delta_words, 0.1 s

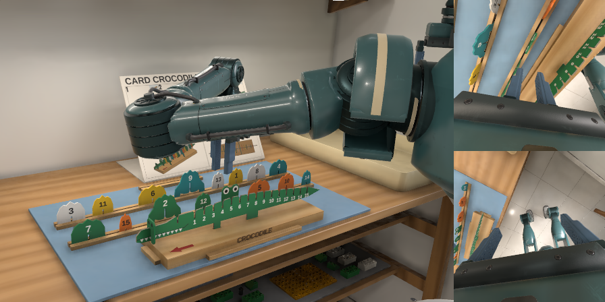R 475 139 968, 0 100 0, 97 0 -24, 110. L 5 345 953, 1 100 0, 78 -1 -62, 24. Base. Camera 469, 1 31 95, 100 -4 0

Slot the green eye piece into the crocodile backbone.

R right 0 tipaway 0 L right 19 down 27 away 31 cw 13 B500500500
